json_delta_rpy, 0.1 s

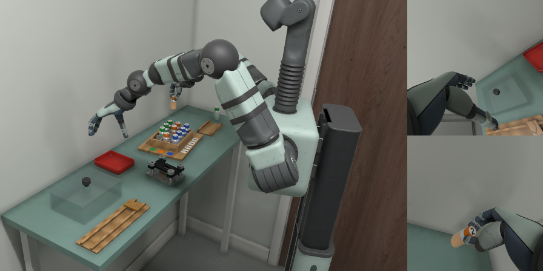R 512 -691 127, 21 -8 -97, 65 -73 20, 17, tips 13 24 104, 20 54 105, 5 54 105, -8 34 50. L 561 29 271, 0 0 -100, -100 0 0, 81, tips 13 10 103, 18 -89 104, 3 -89 105, -11 -90 102. Base. Camera 160 1061 825, 10 -89 -45, -99 -15 8

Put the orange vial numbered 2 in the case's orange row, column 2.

{"right": {"position": {"x": -3.6, "y": 21.1, "z": 7.6}, "rotation": {"roll": 0.0, "pitch": -0.1, "yaw": -0.8}, "grip": 0.02}, "left": {"position": {"x": -0.2, "y": 0.3, "z": 0.1}}}
